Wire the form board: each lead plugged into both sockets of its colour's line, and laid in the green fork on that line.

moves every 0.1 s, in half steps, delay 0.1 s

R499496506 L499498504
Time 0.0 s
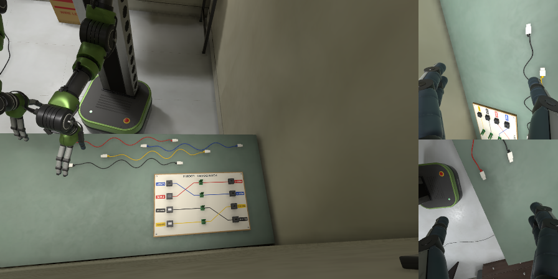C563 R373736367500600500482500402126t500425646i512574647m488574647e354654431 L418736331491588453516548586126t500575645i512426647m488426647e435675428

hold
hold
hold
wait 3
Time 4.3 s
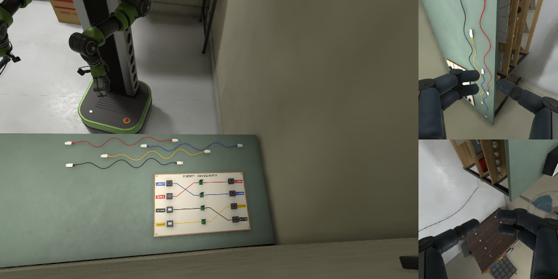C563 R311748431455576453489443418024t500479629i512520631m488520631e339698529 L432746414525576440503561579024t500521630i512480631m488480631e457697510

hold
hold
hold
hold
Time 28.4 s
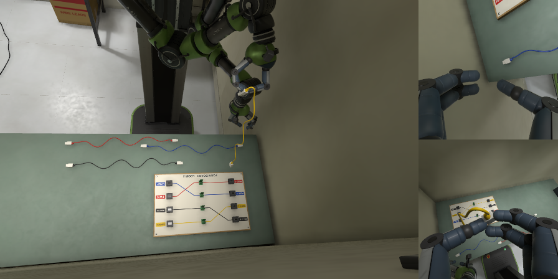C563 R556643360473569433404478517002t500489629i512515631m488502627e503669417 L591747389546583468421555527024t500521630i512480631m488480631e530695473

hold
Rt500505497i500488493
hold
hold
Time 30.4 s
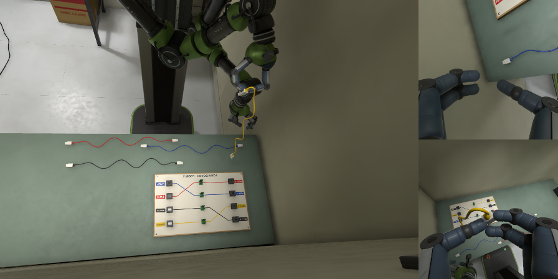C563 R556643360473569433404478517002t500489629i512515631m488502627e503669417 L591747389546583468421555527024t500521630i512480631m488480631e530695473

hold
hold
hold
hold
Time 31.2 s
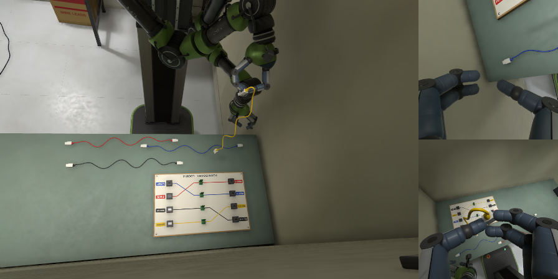C563 R556643360473569433404478517002t500489629i512515631m488502627e503669417 L591747389546583468421555527024t500521630i512480631m488480631e530695473

hold
hold
R503512508504496503500
R508528515509494507500
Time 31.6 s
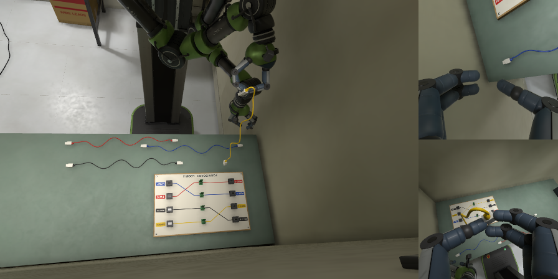C563 R556643360473569433404478517002t500489629i512515631m488502627e503669417 L591747389546583468421555527024t500521630i512480631m488480631e530695473

R515550522516488512500
R520564528520486516500
R524574531523484519500
R524578531523482519500
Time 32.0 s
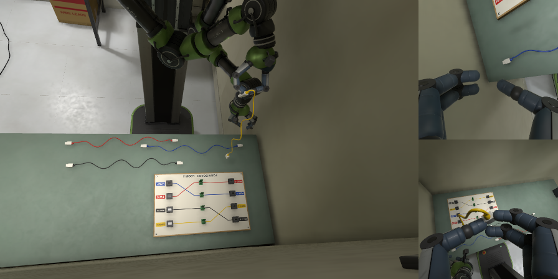C563 R558650363472571436405472510002t500489629i512515631m488502627e503670418 L591747389546583468421555527024t500521630i512480631m488480631e530695473

R524580531525482519500
R520580530525482519500
R515578524523482519500
R506578519522484517500
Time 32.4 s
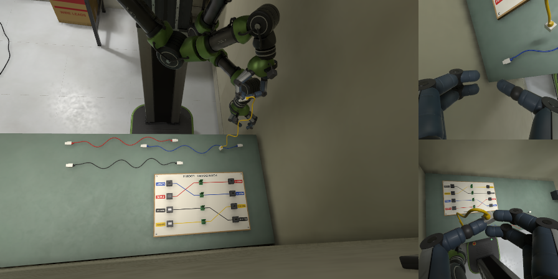C563 R563664368469576443409460495002t500489629i512515631m488502627e502671418 L591747389546583468421555527024t500521630i512480631m488480631e530695473

R500576512520484516500t500505498
R489574505518486514500
R472572502516488512500
R453568498513492510500
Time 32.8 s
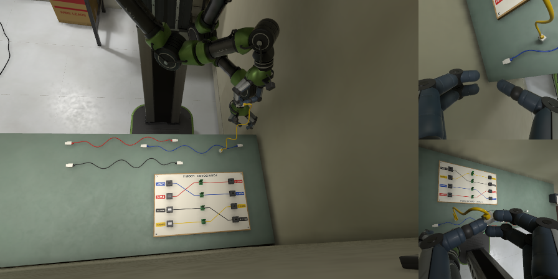C563 R563677369467579449414453483002t500489629i512515631m488502627e499674418 L591747389546583468421555527024t500521630i512480631m488480631e530695473

R421556494504498503500
R392542491498502496500
R368532489491508491500
R357526488489508489500
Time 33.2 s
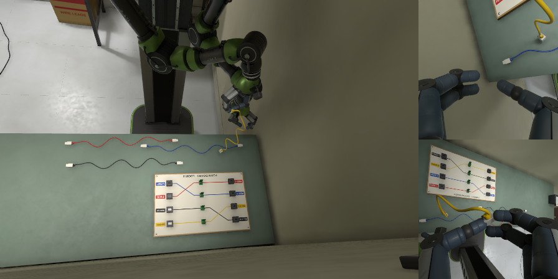C563 R551686368466580451415452480002t500489629i512515631m488502627e487683419 L592747389546583468421555527024t500521630i512480631m488480631e530695473

R355524486487510490500t500508496i500486491m500499499
R357526488487510492500t500509495i500485491m500497499
R361536487493506495500t500511494i500484490m500496498
R365546487498502500500t500512492i500482488m500496497
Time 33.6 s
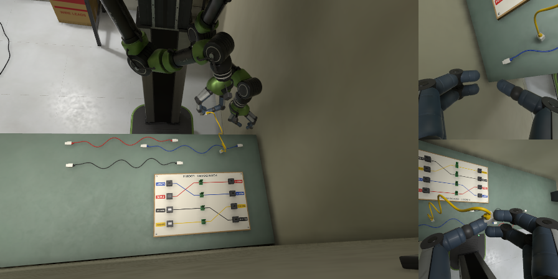C563 R529690366469579447411456488001t500490629i512515631m488501627e468693423 L591746389546583468421555527024t500521630i512480631m488480631e530695472

R369556488505498505500t500513492i500481488m500496497
R371562488507494509500t500510495i500483490m500499499
R374568490511492511500t500505498i500486492m500502501
R376570490511492511500t500503499i500487492m500503502
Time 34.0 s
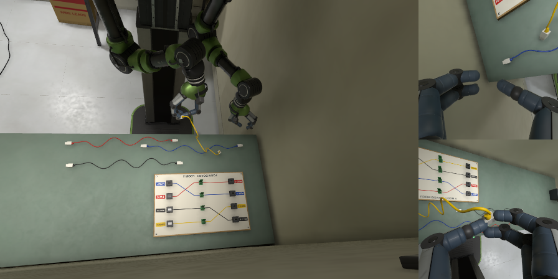C563 R508699363468579448412455485000t500490629i512515631m488500626e451698429 L591747389546583468421555527024t500521630i512480631m488480631e530695472

R378574489511492511500
R380578489512492513500
R388586490516488514500
R394594491518486518500
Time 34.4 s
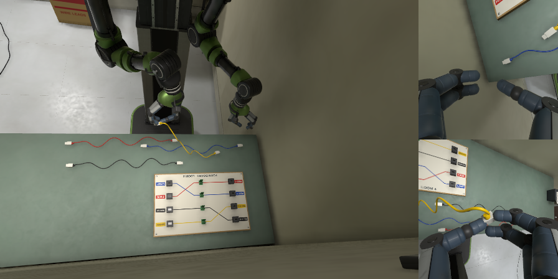C563 R491709362466580451415451479003t500489630i512515631m488502628e441700435 L591746389546583468421555527024t500521630i512480631m488480631e530695472

R404604492520484518500
R408610493523484519500
R412612493523484519500t500507497i500487492m500499499
R415612495523482519500t500509495i500486491m500498498
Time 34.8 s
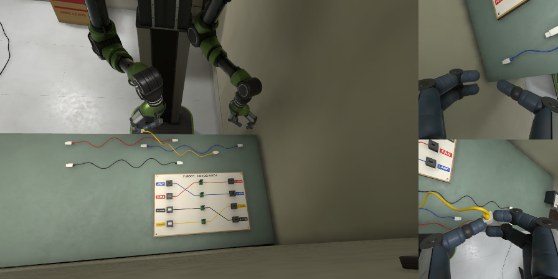C563 R473727360461582458423446465003t500489630i512515631m488503628e434700444 L591746389546582468421555527024t500521630i512480631m488480631e530695472

R417614494523482521500t500510494i500484490m500496498
R421612494525482521500t500512493i500483489m500496498
R429606495525480525500t500513492i500482488m500496497
R437598494528478529500i500481487m500496497
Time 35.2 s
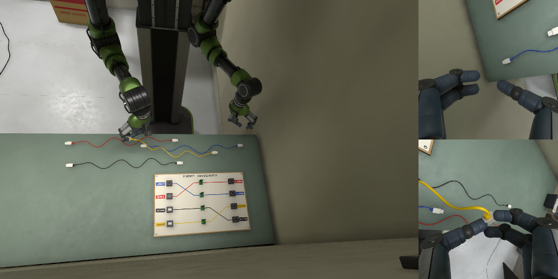C563 R460745359456582465434443451000t500490629i512515631m488500626e434700445 L591746389546582468421555527024t500521630i512480631m488480631e530695472

R447592495528476531500t500514492i500480487m500495497
R451588494530476530500
R453588496532476530500
R455584496534476528500
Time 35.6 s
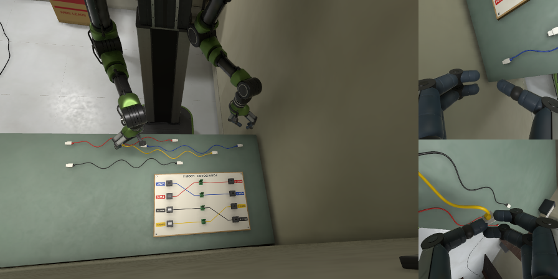C563 R451760358446579471451443434000t500490629i512515631m488499626e437700439 L591746389546582468421555527024t500521630i512480631m488480631e530695472

R459578495531478524500
R463568497529480521500
R471554498524484515500
R478540499519488510500
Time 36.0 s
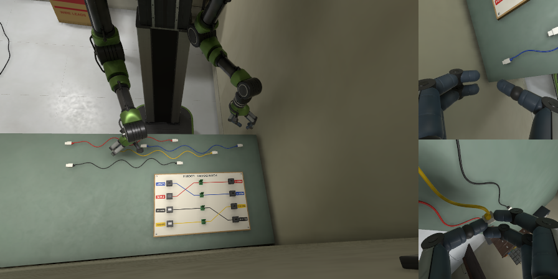C563 R445773357439576478467450420000t500491629i512515631m488499626e440700431 L591746389546582468421555527024t500521630i512480631m488480631e530695472

R486524500511492507500
Rt500512493m500497498
Rt500508496i500483489m500501500
R500498502500500500500t500504499i500486491m500503501
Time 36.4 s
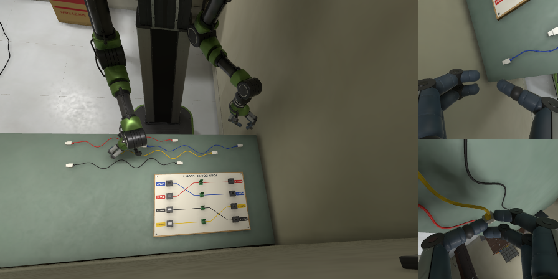C563 R442777357437575480472454415000t500490629i512515631m488499626e441699428 L591746389546582468421555527024t500521630i512480631m488480631e530695472

R500498502m500503501
Ri500486492
hold
hold
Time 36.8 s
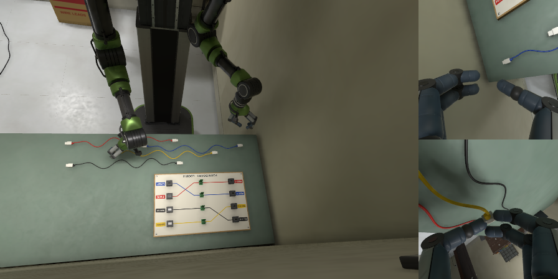C563 R442777357437575480472455415002t500489630i512515631m488502627e441699428 L591746389546582468421555527024t500521630i512480631m488480631e530695472

R500500500
R502502500
hold
hold
hold
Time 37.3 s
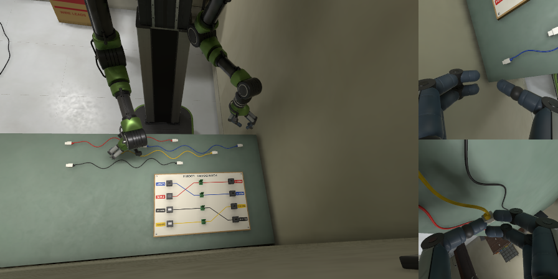C563 R443777356437575480472455415002t500489630i512515631m488502627e442699428 L591746389546582468421555527024t500521630i512480631m488480631e530695472

hold
L489508495508504499500
L478520487516506498500
L465534476528510496500
L456542471534514496500
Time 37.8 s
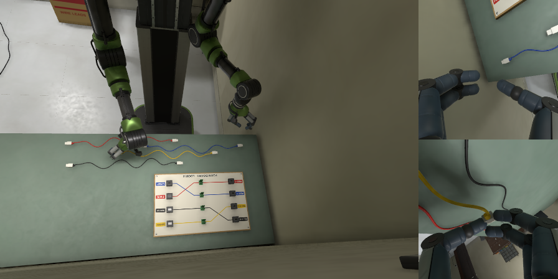C563 R443777357437575480472455415002t500489630i512515631m488502627e442699428 L589748388546584471422554531024t500521630i512480631m488480631e533696471

L450548468537516493500
L447550466539516489500
L445554465536518483500
L443556465532518480500
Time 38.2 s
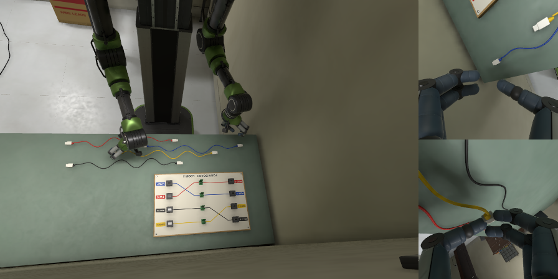C563 R443777356437575480472455415002t500489630i512515631m488502627e442699428 L582756383549586484428550548024t500521630i512480631m488480631e542698464

R498498502 L441556465529520476500
L441554465527520474500
L443552467527522472500
L448550468527520472500
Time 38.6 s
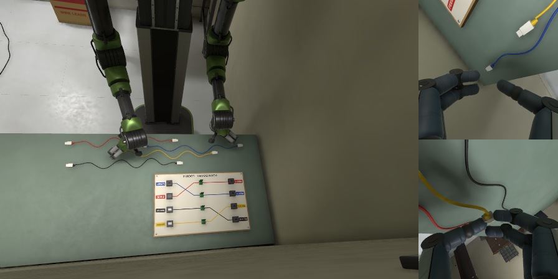C563 R443777357437575480472455415002t500489630i512515631m488502627e442699428 L574764378557582492438549561024t500521630i512480631m488480631e546700457

L452546474525518475500
L459540477523516475500
L467532482520512479500
L476522487514510484500
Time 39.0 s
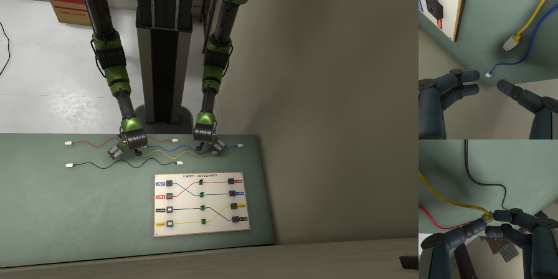C563 R443777356437575480472455415002t500489630i512515631m488502627e442699428 L566772373570572497454548575024t500521630i512480631m488480631e546700442

L485512494509506491500
hold
L498500500502500500500
hold
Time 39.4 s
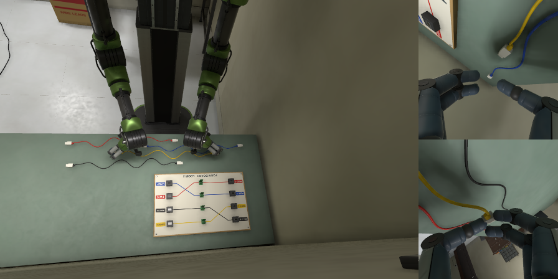C563 R443777356437575480472455415002t500489630i512515631m488502627e441699428 L564775371574568498460546579024t500521630i512480631m488480631e545699438

hold
hold
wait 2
L500500500
hold
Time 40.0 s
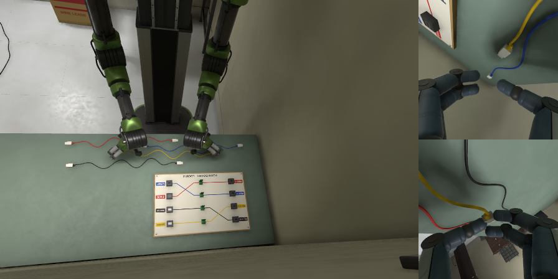C563 R443777356437575480472455415002t500489630i512515631m488502627e441699428 L564775371573568499459545579024t500521630i512480631m488480631e545699438

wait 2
L500514500508502501500
L502530498514502500500
L501542496522502501500
L501546494526502501500
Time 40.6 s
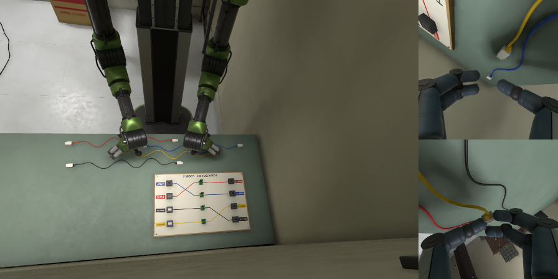C563 R443777357437575480472455415002t500489630i512515631m488502627e441699428 L564777371573568501460542581024t500521630i512480631m488480631e544699433

L499544494526502501500
L499542494524502501500
L500536498516502500500
L500530498
